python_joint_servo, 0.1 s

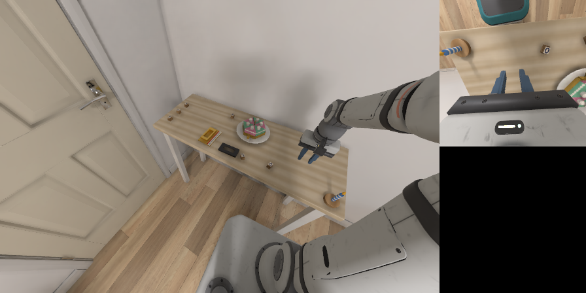R joints -4 4 125 1 50 7, 440 26 922, 1 1 -100, 7 100 1, 28. Torso joints 383. Base. Camera -9 184 1408, 56 28 -78, 45 -89 0
arm.servo_j([-0.066, 0.076, 2.177, 0.009, 0.879, 0.130])
arm.gripper.move(0.028)
torso.move(0.383)
base.move(0.000, 0.000, 0.000)

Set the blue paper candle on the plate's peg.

arm.servo_j([0.075, 0.038, 2.223, 0.001, 0.873, -0.005])
